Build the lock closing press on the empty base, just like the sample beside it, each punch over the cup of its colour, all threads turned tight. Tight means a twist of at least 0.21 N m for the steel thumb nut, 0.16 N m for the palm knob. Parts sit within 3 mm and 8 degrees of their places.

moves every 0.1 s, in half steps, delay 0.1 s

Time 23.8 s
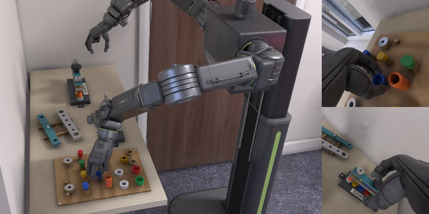C533 R447661606500600500404500473040t513513604i520566605m505566605r491534555l482532550e514614674 L461709480500600500533500594018t513478604i521447605m505445605r492467549l482467545e520621467

L501460508500504500500r499499499l500499499e503470501
L504438524500510500500e503456503
L504426544500520500500
L505430559500532500500
L502442569500542500500
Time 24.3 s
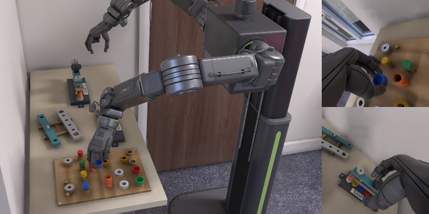C533 R447661606500600500404500473040t513513604i520566605m505566605r491534555l482532550e514614674 L461699485500600500540500592018t513477604i521447605m505445605r492466548l482466544e521614467

L501454572500546500500r500499499l500499499
L503460575500548500500e499468513
L503464575500548500500e498470516
L504466577500548500500e497472519
L504470577500548500500r500499500e497480517
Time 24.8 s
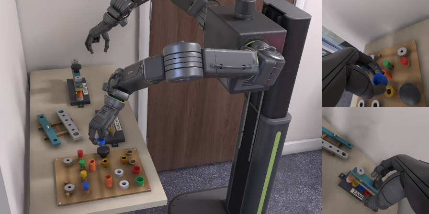C533 R447661606500600500404500473040t513513604i520566605m505566605r491534555l482532550e514614674 L461689501500600500568500573018t513477604i521447605m505445605r492465547l482465543e521606469

L505472579502548499500e495482518
L505476579502548499500e493486519
L506480581502548499500e492488521
L504482582501548502500e491490524
L504484582501548502500
